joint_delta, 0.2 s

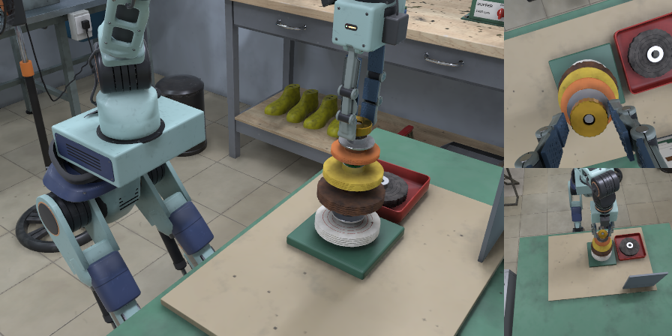R joints 35 43 72 64 -40 97 -155, 578 3 251, 0 1 -100, 2 100 1, 51. Torso joints 289. Base. Camera 922 -691 630, -53 67 -53, 78 62 0

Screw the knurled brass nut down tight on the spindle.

R500500500500500500500460 B500500500
